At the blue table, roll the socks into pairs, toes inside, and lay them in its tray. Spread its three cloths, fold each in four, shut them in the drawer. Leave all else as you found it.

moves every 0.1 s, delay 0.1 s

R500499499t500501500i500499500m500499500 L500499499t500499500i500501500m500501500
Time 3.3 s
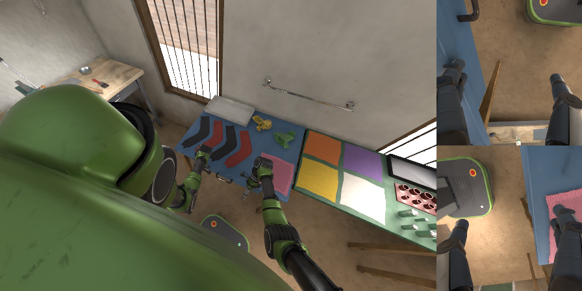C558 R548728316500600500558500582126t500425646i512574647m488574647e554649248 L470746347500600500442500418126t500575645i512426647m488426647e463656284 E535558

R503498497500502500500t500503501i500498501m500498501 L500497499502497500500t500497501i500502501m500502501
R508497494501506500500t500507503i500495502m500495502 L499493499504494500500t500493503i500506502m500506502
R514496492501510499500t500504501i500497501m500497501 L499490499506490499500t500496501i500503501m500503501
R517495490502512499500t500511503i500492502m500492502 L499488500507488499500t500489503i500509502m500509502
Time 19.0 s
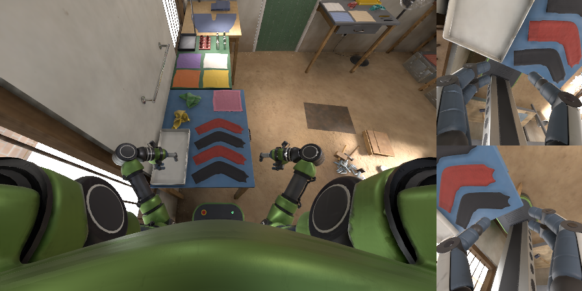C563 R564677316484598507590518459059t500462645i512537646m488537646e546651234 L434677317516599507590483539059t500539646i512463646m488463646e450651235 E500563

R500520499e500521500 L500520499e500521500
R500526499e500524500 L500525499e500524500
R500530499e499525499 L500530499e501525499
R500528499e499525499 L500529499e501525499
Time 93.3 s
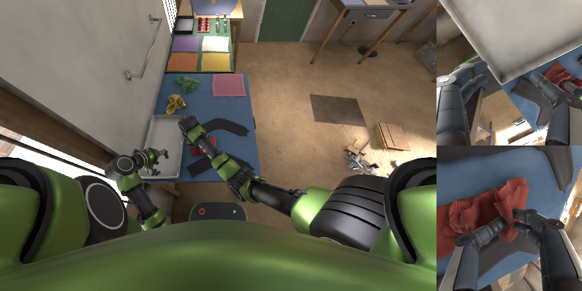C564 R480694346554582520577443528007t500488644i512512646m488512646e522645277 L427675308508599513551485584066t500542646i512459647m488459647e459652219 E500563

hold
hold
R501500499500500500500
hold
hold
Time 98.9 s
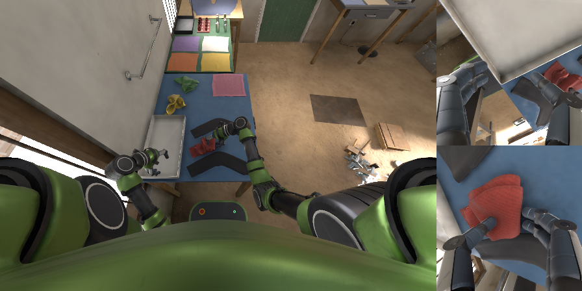C564 R490698349460592497591540506040t500471646i512528647m488528647e547653267 L427675308507599513551485584066t500542646i512459647m488459647e459652219 E500563

hold
hold
hold
R500501499500500501500t500502500i500499500m500499500
R500502499500500502500t500503499
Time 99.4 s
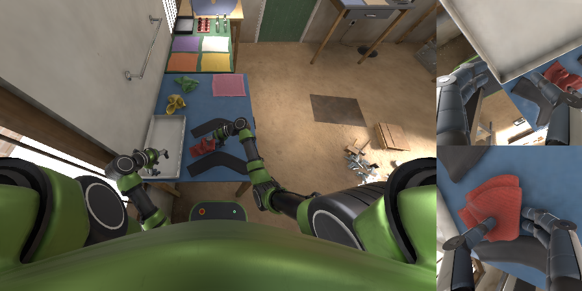C563 R492694356460592497591540506040t500471646i512527646m488527646e549649274 L429670316508599513552485584066t500542646i512459647m488459647e460648226 E500563

R499502499500500503500t500506499i500496500m500496500
Rt500505499m500497500
R498502499500500503500t500505499i500497499m500497499
R499502499500500503500t500505499i500497499m500497499
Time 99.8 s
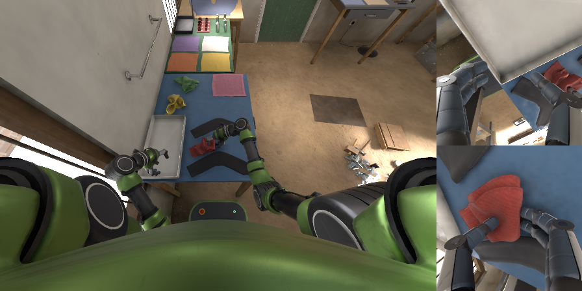C563 R489700349458591497590542506032t500475645i512523646m488524646e548653267 L426675308507599513551485584066t500542646i512459647m488459647e459652219 E500563

R499502499499500503500
R499502498499500503500i500498500m500498500
hold
R499502499500499503500t500503500i500499501m500499501
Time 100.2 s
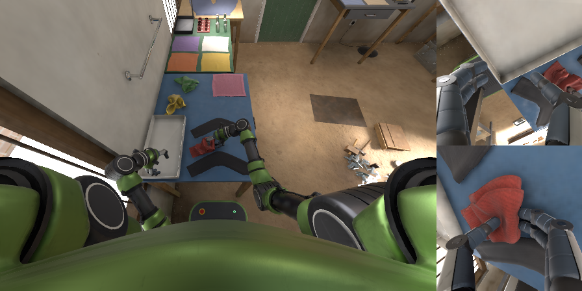C563 R491695356454589497589546505026t500477644i512520645m488521645e550649274 L429670316508599513552485584066t500542646i512459647m488459647e460648226 E500563

hold
Ri500499501m500499501
R500502499500500500500t500504499i500499500m500499500
Ri500499500m500499500
Ri500499500m500499500
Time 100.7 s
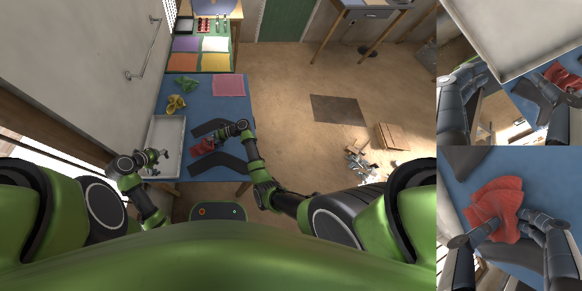C563 R491695356452588497588548506022t500479644i512518645m488518645e550649275 L428670316508599513552485584066t500542646i512459647m488459647e460648227 E500563

hold
R500501498
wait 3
Rt500503500
hold
R499499498500500498500i500499500m500499500
R498496498500499495500t500504499
R497493498501498491500
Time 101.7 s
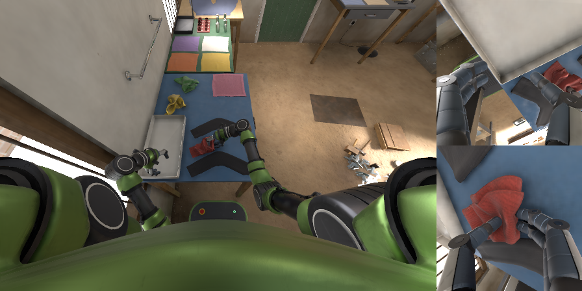C563 R488700349453588497588547507020t500480645i512517645m488517645e548653267 L427675308507599513551485584066t500542646i512459647m488459647e459652219 E500563

R497490498501498489500i500499500
R496489498501497488500m500499500
R495488498501497487500i500499500
R493488497502497486500t500502500
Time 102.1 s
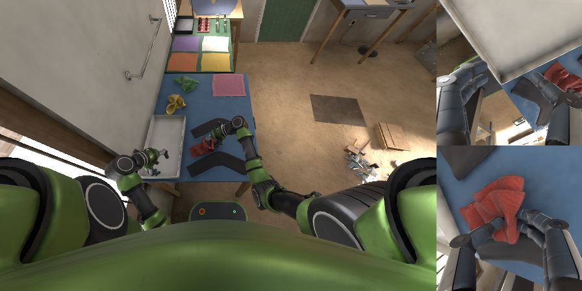C564 R488697348465594496593535510017t500483644i512517645m488517645e546653268 L427675308507599513551485584066t500542646i512459647m488459647e459652219 E500563

R493489496502497485500i500498500m500499500
R492488496502496485500
R491489496503495485500m500498500
R489489495503493485500t500502500i500498500
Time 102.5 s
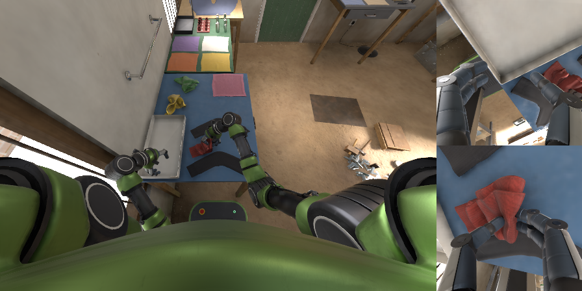C564 R485693347482598497597518514015t500484644i512515646m488516645e543652270 L427675308507599513551485584066t500542646i512459647m488459647e459652219 E500563

R488489494503492485500m500498500
R487489494503491485500
R486490493504491485500t500502500i500498500m500498500
R485492493504491485500
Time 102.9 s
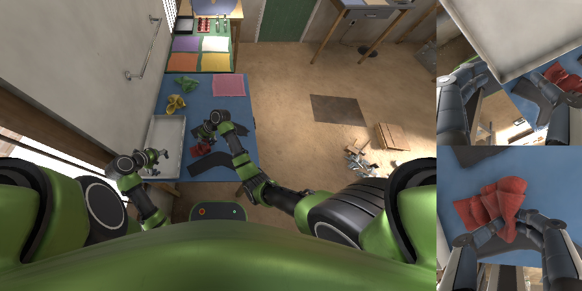C564 R482690346501600501597499524012t500485644i512514646m488514645e538650274 L427675308507599513551485584066t500542646i512459647m488459647e459652219 E500563

R485495492504492485500i500498500m500498500
R485497493505491485500t500502500i500498500m500498500
R485500492505491486500m500498500
R486501492506491486500t500502499i500497499
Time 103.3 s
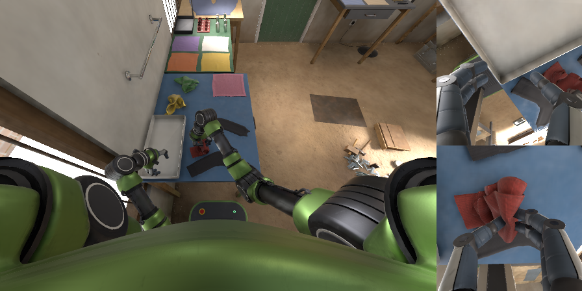C564 R477689343519598507592480534009t500487644i512513646m488513646e531648276 L427675308507599513551485584066t500542646i512459647m488459647e459652219 E500563

R486502492506491487500t500503499m500498499
R486503492506491487500
R486504493506491488500m500498500
R487505492506491489500
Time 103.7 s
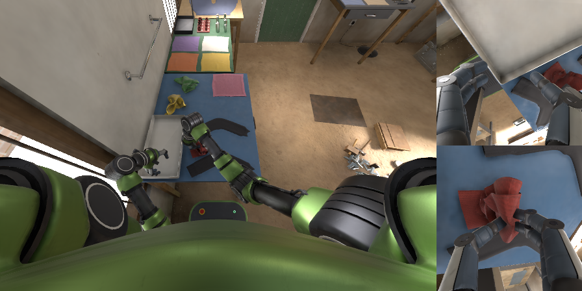C564 R472689341533593517583463541006t500488644i512512646m488512645e525646275 L427675308507599513551485584066t500542646i512459647m488459647e459652219 E500563

R487506492506491490500
R487507492506491491500i500498500
R488508493506491491500
R489509493505491492500
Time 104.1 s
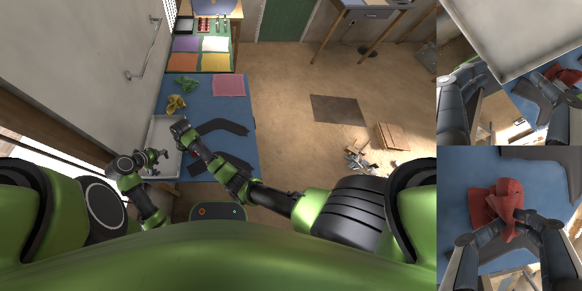C564 R467692339542587527573450547006t500489644i512512646m488512646e520645274 L427675308508599513551485584066t500542646i512459647m488459647e459652219 E500563

R490510493505492493500i500497499m500498499
R492508494504494495500t500502500
hold
hold
